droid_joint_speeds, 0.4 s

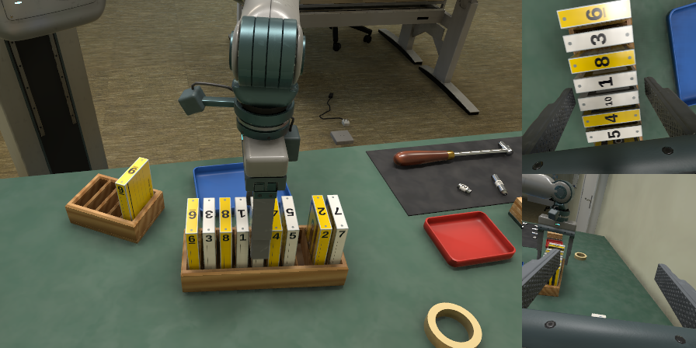R joints -2 47 38 123 -79 59 -34, 540 -424 1097, 79 61 -7, 61 -78 13, 128. L joints 85 -1 -84 48 82 -92 98, 746 -37 878, 0 0 -100, -75 66 0, 94. Torso joints 649. Camera 1038 -361 1327, -52 58 -63, 72 69 5

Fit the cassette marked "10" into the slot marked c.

[0.00, 0.00, 0.00, 0.00, 0.00, 0.00, 0.00, 0.00, 0.00, 0.00, 0.00, 0.00, 0.00, 0.00, 0.00, 0.27, 0.000]
